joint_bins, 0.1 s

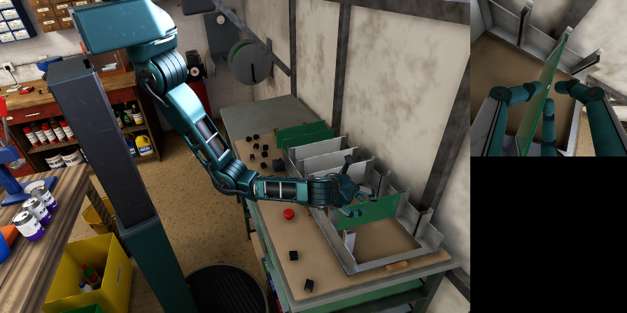R joints 59 21 82 59 -94 42, 482 -353 130, 70 -26 -66, -34 -94 1, 22, tips 0 -20 153, 17 10 153, -17 10 152. Torso joints 768. Base. Camera -77 -730 766, 33 75 -57, 86 -49 -14

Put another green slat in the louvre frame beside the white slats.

127 129 137 129 124 136 38 128 128 128 128 128 128 128 128 128 128 128 128 128
